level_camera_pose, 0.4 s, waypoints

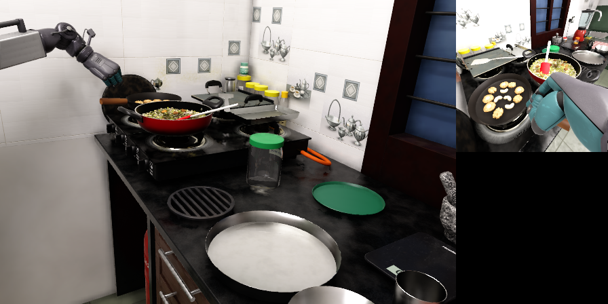R -377 252 1306, 24 79 56, 88 7 -48, 0, tips 22 45 80, 18 50 119, 6 36 87, -9 31 78, -19 32 71. Base. Camera 1319, 2 35 94, 100 -5 0
R406563577524579556588507452000t500500500i500500500m500500500r500500500l500500500 B500500500

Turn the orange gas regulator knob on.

R387579583507579561599504484000
